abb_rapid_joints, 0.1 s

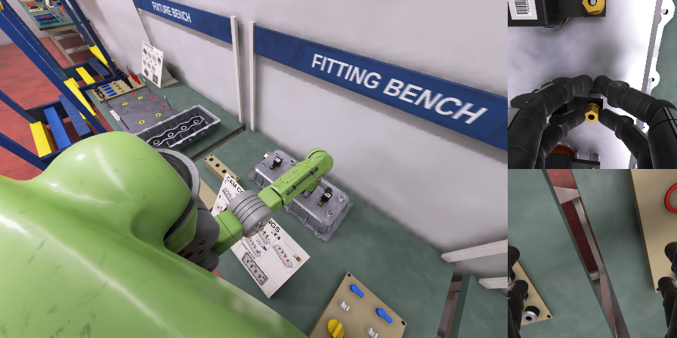R joints 78 -54 96 67 126 140 -16, 147 -494 167, 0 0 -100, 42 91 0, 126, tips 18 -74 147, 18 74 147, -18 74 147, -18 -74 147. L joints -13 -8 80 22 32 -104 37, 558 94 101, 13 -2 -99, -98 14 -13, 0, tips 19 8 147, 18 -8 147, -18 -14 147, -18 14 147. Torso joints 840. Base. Head 38 53. Camera 91 45 804, 47 37 -80, 61 -79 0
T_ROB_R: MoveAbsJ [77.5,-54.5,96.3,67.3,126.1,140.0,-16.4], vmax, fine, tool0;
T_ROB_R: g_MoveTo 126.1;
T_ROB_R: Set_thumb [18.4,-73.8,146.7];
T_ROB_R: Set_index [18.4,73.7,146.7];
T_ROB_R: Set_middle [-18.4,73.7,146.7];
T_ROB_R: Set_ring [-18.4,-73.7,146.7];
T_ROB_L: MoveAbsJ [-12.5,-8.1,79.8,22.1,32.0,-104.0,36.8], vmax, fine, tool0;
T_ROB_L: g_MoveTo 0.0;
T_ROB_L: Set_thumb [18.5,8.2,146.5];
T_ROB_L: Set_index [18.4,-7.6,147.1];
T_ROB_L: Set_middle [-18.4,-14.0,146.9];
T_ROB_L: Set_ring [-18.4,13.6,147.4];
Set_torso [839.9];
Set_base [0.0,0.0,0.0];
Set_head [37.9,53.0];

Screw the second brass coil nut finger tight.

T_ROB_R: Set_index [18.4,73.6,146.7];
T_ROB_R: Set_middle [-18.4,73.6,146.7];
T_ROB_L: MoveAbsJ [-12.5,-8.1,79.8,22.1,32.0,-104.0,36.7], vmax, fine, tool0;
T_ROB_L: Set_thumb [18.5,4.3,145.2];
T_ROB_L: Set_index [18.4,-1.1,144.2];
T_ROB_L: Set_middle [-18.4,-6.6,144.4];
T_ROB_L: Set_ring [-18.4,5.1,144.4];
Set_head [37.8,53.0];
